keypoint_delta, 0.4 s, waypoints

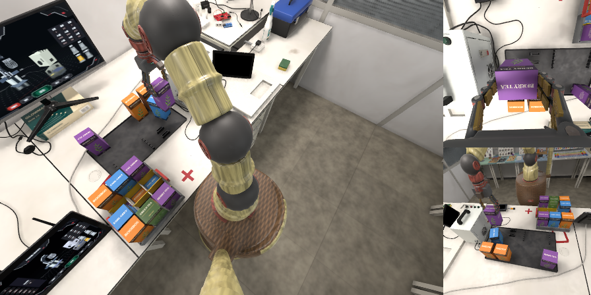R -306 651 659, -1 100 1, -59 0 -80, 80. Base. Camera 955, 0 90 45, 100 0 0

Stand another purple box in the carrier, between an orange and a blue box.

R474470421453501512547501484 B500500500
